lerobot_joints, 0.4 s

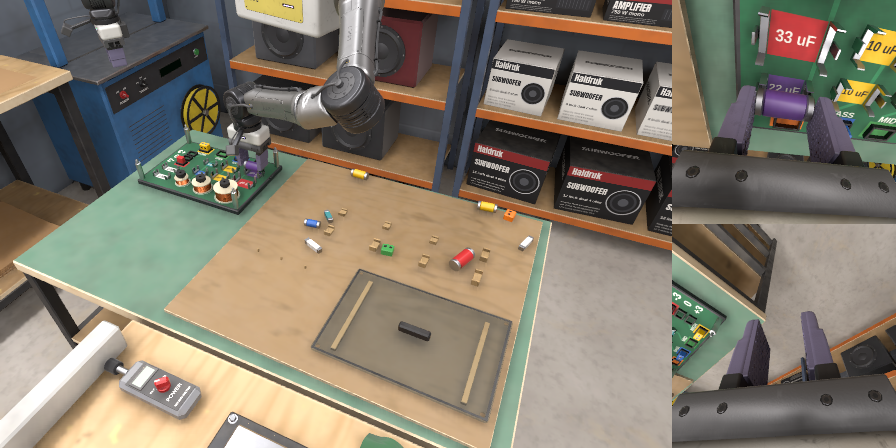R joints 75 79 -87 131 -99 83 -106, 360 -360 228, 0 0 -100, -38 -93 -1, 32. L joints 64 36 -106 122 55 -77 106, 331 114 58, 0 0 -100, 21 -98 0, 49. Torso joints 510. Base. Camera 1029 918 744, -60 -46 -66, -60 80 0
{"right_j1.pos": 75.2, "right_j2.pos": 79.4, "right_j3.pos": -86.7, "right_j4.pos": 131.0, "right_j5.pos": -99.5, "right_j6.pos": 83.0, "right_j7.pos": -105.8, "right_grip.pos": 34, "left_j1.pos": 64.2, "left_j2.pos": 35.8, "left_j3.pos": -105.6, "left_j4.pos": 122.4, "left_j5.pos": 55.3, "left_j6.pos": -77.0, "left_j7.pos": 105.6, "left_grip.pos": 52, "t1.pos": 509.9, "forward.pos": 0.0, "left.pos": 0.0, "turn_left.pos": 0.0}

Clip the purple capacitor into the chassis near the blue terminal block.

{"right_j1.pos": 75.3, "right_j2.pos": 79.5, "right_j3.pos": -86.6, "right_j4.pos": 131.1, "right_j5.pos": -99.3, "right_j6.pos": 83.1, "right_j7.pos": -105.9, "right_grip.pos": 34, "left_j1.pos": 63.6, "left_j2.pos": 35.2, "left_j3.pos": -107.1, "left_j4.pos": 120.7, "left_j5.pos": 54.0, "left_j6.pos": -75.3, "left_j7.pos": 105.5, "left_grip.pos": 41, "t1.pos": 508.8, "forward.pos": 0.0, "left.pos": 0.0, "turn_left.pos": 0.0}
